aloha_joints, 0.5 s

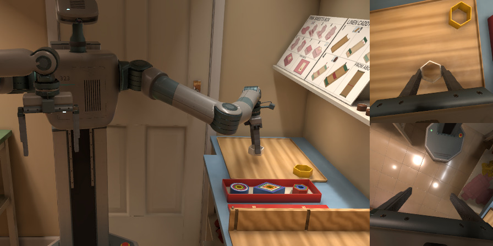R joints 105 33 -88 115 -74 94 -97, 510 -114 274, 0 0 -100, 0 100 0, 128. L joints 74 31 98 110 112 92 -68, 176 766 71, 5 16 -99, 96 -29 0, 62. Torso joints 670. Base. Camera 1619 -95 694, -90 32 -30, 32 95 4
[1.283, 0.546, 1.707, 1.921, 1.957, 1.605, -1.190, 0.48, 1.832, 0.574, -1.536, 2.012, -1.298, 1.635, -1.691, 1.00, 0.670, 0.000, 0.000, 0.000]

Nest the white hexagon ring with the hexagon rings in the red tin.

[1.348, 0.366, 1.635, 1.740, 1.897, 1.499, -0.819, 0.42, 1.832, 0.574, -1.536, 2.013, -1.298, 1.635, -1.689, 1.00, 0.670, 0.000, 0.000, -0.001]
